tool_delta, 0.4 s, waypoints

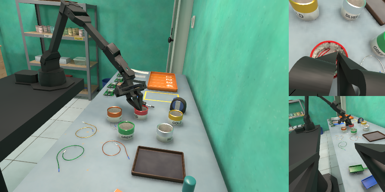R -303 186 158, 24 29 93, 97 -9 -22, 66. L 4 364 685, 43 76 -48, -74 -1 -67, 1. Camera 407, 3 40 91, 100 -7 0

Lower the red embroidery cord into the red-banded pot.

R500500500 L498495504499495503499
